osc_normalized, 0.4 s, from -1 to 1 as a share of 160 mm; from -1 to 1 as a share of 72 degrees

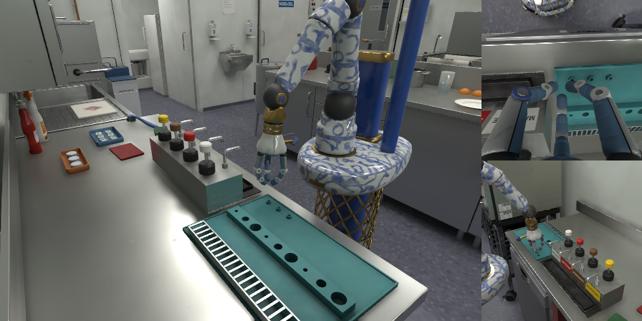R 406 -29 974, 12 3 -99, 67 73 10, 15, tips 0 -15 146, 14 8 146, -13 8 147. Base. Camera 1046 482 1429, -64 -63 -43, -70 72 -1

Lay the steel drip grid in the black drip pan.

[0.460, 0.343, -0.017, 0.006, -0.002, 0.006, 0.78, 0.000, 0.000, 0.000, 0.000, 0.000, 0.000, 0.000, 0.000, 0.000, 0.000, 0.000, 0.000]
